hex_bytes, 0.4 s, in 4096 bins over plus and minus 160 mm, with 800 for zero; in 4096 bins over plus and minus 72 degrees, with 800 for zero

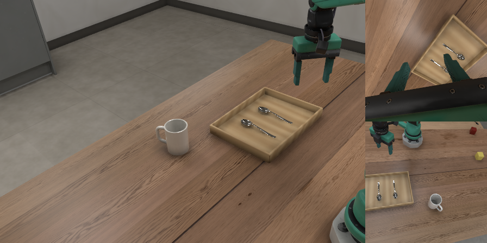R 316 509 871, 0 100 0, -100 0 -4, 70. Camera 749, -5 58 81, 100 8 0

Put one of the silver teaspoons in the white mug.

52D822BDE8018075E5C44
